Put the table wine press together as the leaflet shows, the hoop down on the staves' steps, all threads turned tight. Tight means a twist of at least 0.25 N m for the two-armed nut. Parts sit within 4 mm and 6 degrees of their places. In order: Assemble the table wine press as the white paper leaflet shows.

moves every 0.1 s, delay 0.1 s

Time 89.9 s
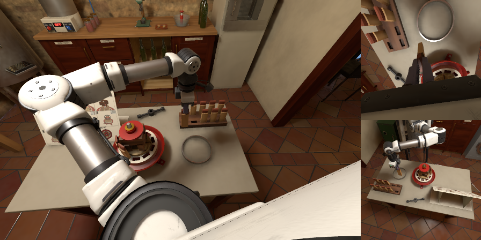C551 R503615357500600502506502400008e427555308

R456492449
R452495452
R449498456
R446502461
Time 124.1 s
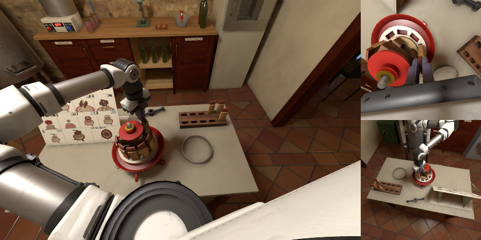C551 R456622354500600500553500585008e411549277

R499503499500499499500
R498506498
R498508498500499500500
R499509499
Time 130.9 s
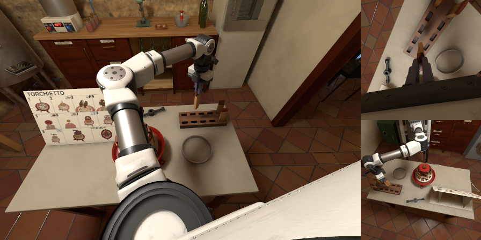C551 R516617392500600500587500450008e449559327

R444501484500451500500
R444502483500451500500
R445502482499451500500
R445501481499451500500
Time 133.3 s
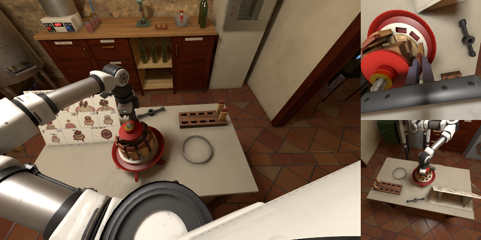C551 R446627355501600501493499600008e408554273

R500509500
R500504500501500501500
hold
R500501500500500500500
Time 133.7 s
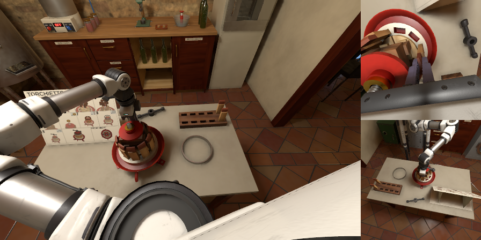C550 R446630355500600501493499600008e408555274

hold
R500502500500500500510
R500502500500500500504
hold
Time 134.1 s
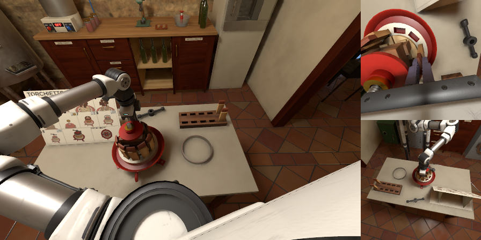C550 R446630355500600501492499600018e408556274

hold
hold
R500499500
hold
hold
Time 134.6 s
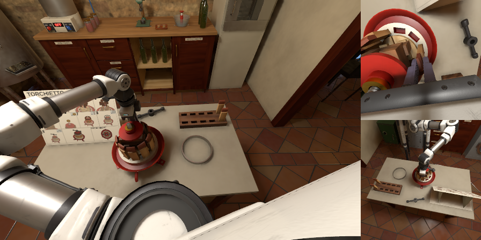C551 R446630355500600501492499600012e408556274

R500489500
R501477500500501500500
R504466501500506500500
R510460503500512500500
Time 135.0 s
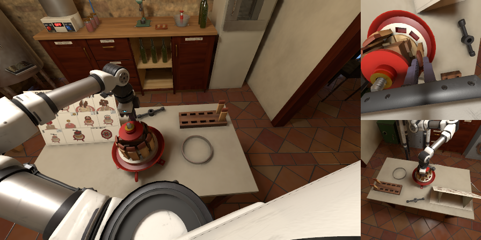C551 R447621355501600501496499600012e409552273

R523461506500521500500
R536467510500529500525
R548481514499536500500
R556494516499541500500
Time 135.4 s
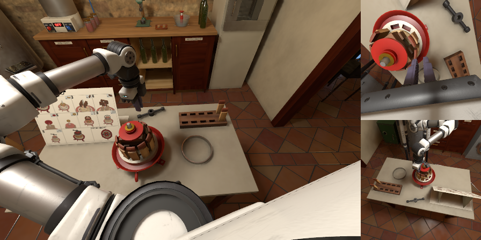C551 R458608358500600501529499596012e412547278

R559505517500544500500e517513546
R558510517500545500500
R555514516500545499500
R553515516500545499500
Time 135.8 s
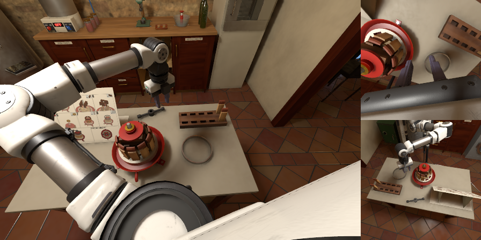C551 R483611365500600500581500559037e420551297

R552516516500545500500
R552516516500545500500
R552516516500546499500
R552516517501546499500
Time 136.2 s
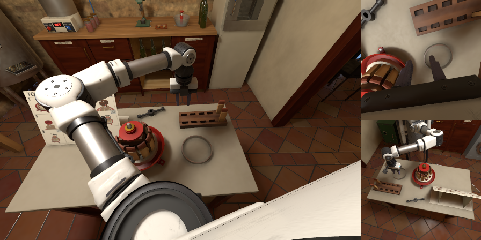C551 R505617372500600499600500495037e432558314

R553515517501545499500
R554514517500545500500
R556514517500545500500
R557513517501544499500
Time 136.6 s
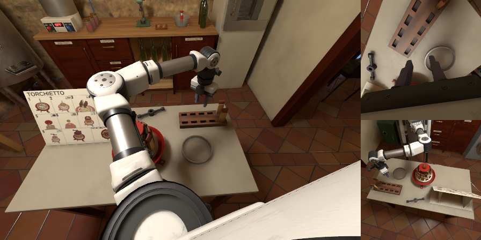C551 R528624379500600499575500434037e450564328

R555512516501540499500
R552510515501536499500
R545510512500529500500
R536509509500522500500
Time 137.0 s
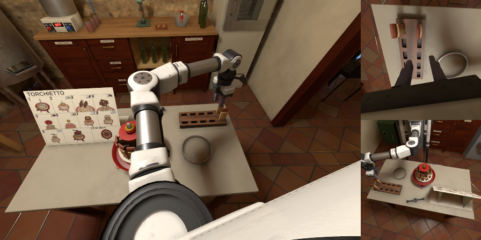C551 R551629385500600500527500404037e472569337

R524509506501515499500
R514508504501510499500
R506505502
hold
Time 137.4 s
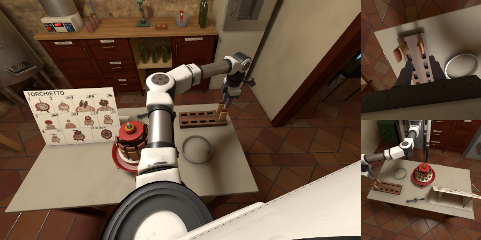C551 R561632387500600500507500400037e483572340

hold
hold
hold
R500511501
R501523501500500500462
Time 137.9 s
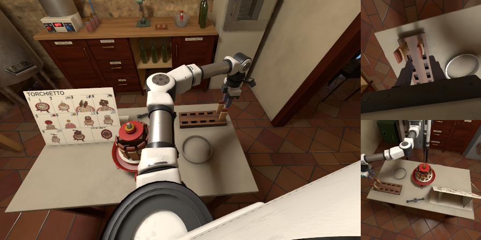C550 R561634387500600501507500400037e484573340

R501527500
R500523500
R500514500
hold
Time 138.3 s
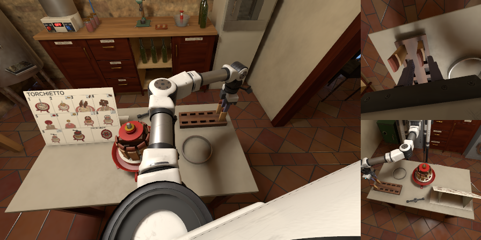C551 R561644387500600500507500400016e484577340

hold
hold
hold
hold
R500488500
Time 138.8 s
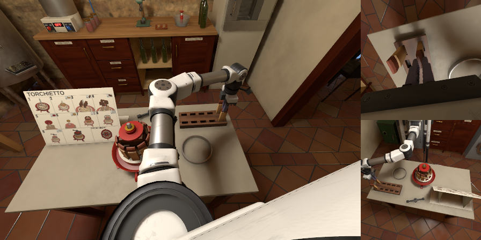C551 R561644387500600500507500400008e484577340

R499475500500499500500
R496462498500494500500
R491456495500487501500
R477457489500476501500
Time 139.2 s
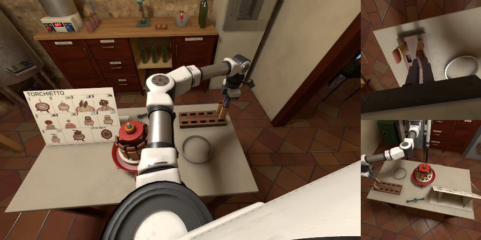C551 R560632387500600501513501401008e483573340

R462464484500466500500
R447476484499458500500e447487485
R440486486499454500500
R438495488499452500500
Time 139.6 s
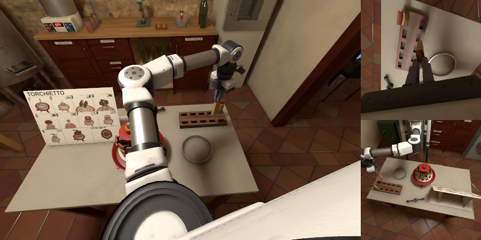C551 R539618380500600500568500426008e462563333

R439498490500452500500
R441500492500452500500
R442501493499452501500
R443502494499452501500
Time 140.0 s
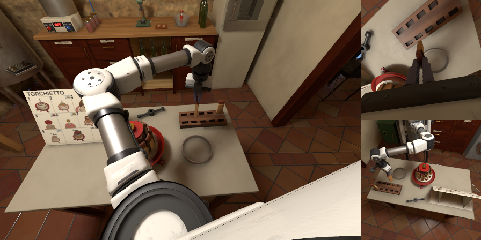C551 R517617377501600500598500480008e446560325

R445502495500452500500
R445502495500452500500
R445502494500452500500e471495469
R445502494500452500500e473497469
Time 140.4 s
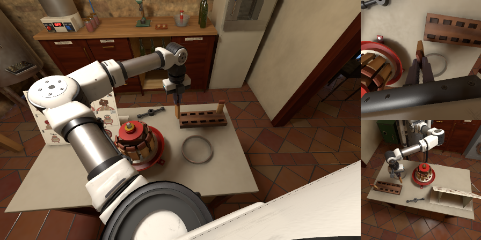C551 R490618375501600500583499556008e427556309

R444502494500452500500
R443501493500452501500
R442501492500452501500
R440501489500452500500
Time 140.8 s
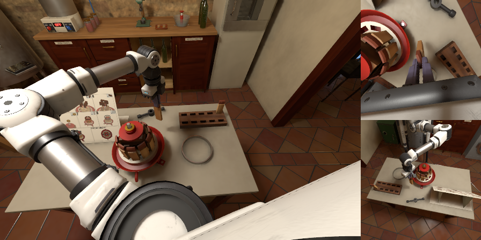C551 R465619372501600501526499597008e418554295

R440500485500453500500
R444499480500456500500
R450499475500460501500
R465500470500468500500e489494462
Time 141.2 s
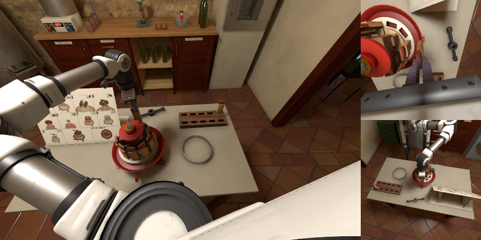C551 R444619365501600502468499595008e412551283

R480501468499475500500e492495466
R493503474499483500500
R500505483500489500500
R502504493500495500500
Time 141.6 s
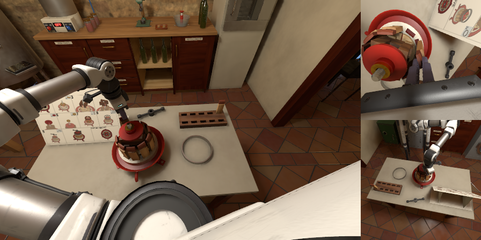C550 R436620354500600502438499579008e409549269

R501502498
hold
hold
R501504498
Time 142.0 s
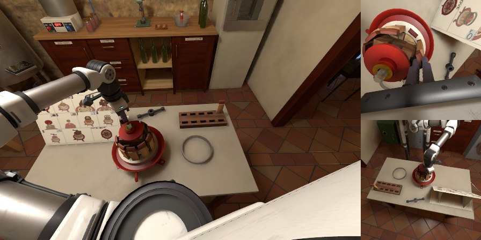C551 R436621353500600501436499577008e408548267

R502508497
R501509498
R500509500
R500512500
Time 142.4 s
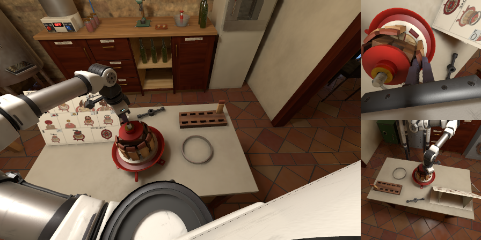C551 R437625352500600501436499577008e408550267

R500515500
R500513500
R500509500
hold
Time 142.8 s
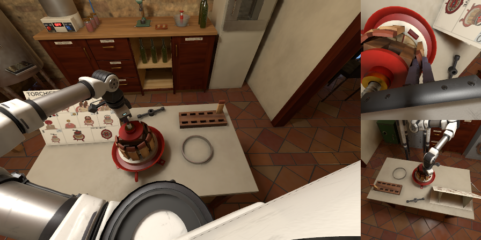C551 R437630352500600501436499577008e408552268

hold
R500503500500500499510
R500503500500500499504
hold
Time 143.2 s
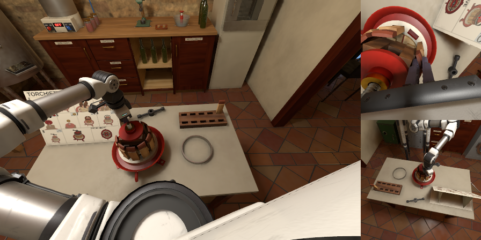C550 R437630352501600502436499577008e407552268

hold
hold
R500501500500500500500
hold
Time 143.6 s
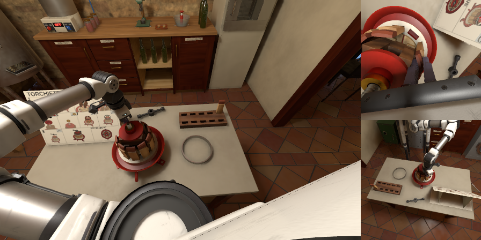C550 R437630352501600501436499577012e407552268

hold
hold
R501490500
R502478501
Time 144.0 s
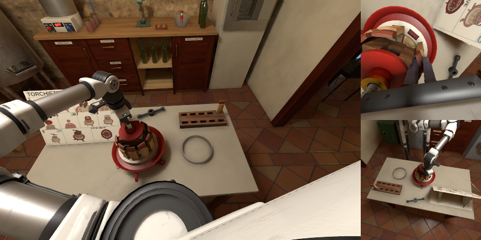C551 R437629352501600501436499577012e408551267

R508471503
R517473507
R534483515500503500500
R550493522500507500525
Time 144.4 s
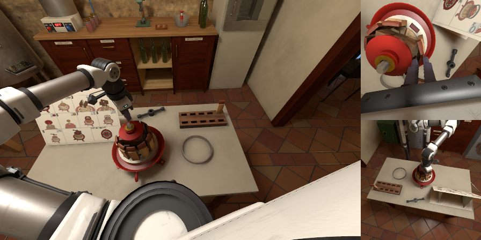C550 R442619354501600502437499577012e409547269

R560500525499512500500e515502547
R562503526499516500500e519505551
R562504526500519500500e523507552
R562504526500520500500e527507551
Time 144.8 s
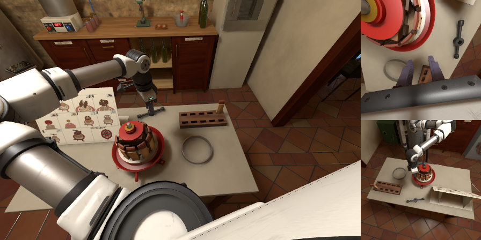C551 R468619364501600500453500588038e416547287

R562504526500521500500e532507550
R562505527500520501500e536509549
R562505526500518501500
R561505526500516500500
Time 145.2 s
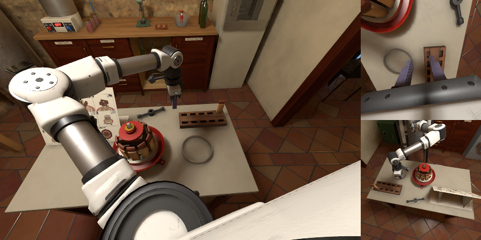C551 R498621377499600500484500599037e434551314

R561506526501510500500
R562506526
R562506526
R562507527
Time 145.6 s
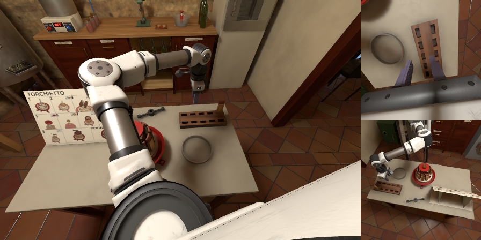C551 R521623386499600500493500600037e450554326

R562508527
R561510527
R559512525
R553514523
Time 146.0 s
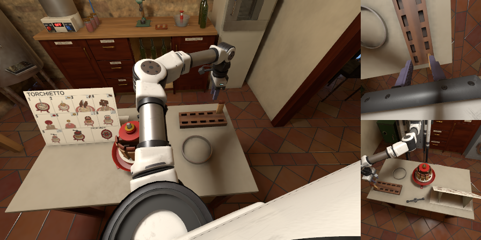C551 R551628398499600499493501600037e484562338

R539514517
R523513511
R509508506
R502503503
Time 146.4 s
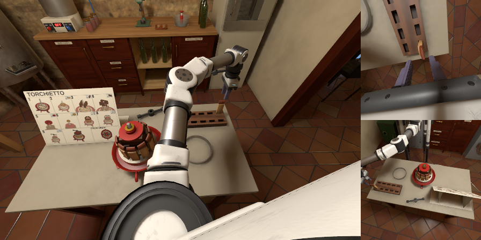C551 R563633403499600499493500600037e499568339

R500500501
hold
R499501500
R499506501500501500500
R499512501
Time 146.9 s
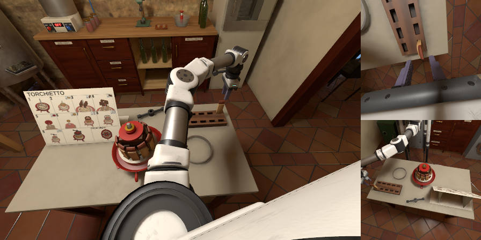C551 R563633403500600500493500600037e499568339

R500519500
R500523500500500500463
R500520500
R500514500
